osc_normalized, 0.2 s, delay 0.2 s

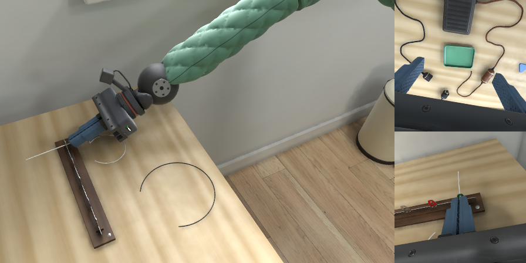R 808 -750 812, 91 9 -40, 9 -100 0, 1. L 836 -86 1030, 0 0 -100, 0 -100 0, 110. Camera 816 -197 1416, -31 -60 -74, -91 40 7

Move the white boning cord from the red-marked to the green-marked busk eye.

[0.001, 0.001, 0.000, 0.000, 0.000, 0.000, 0.27, 0.000, 0.001, 0.000, 0.000, 0.000, 0.000, -1.00]
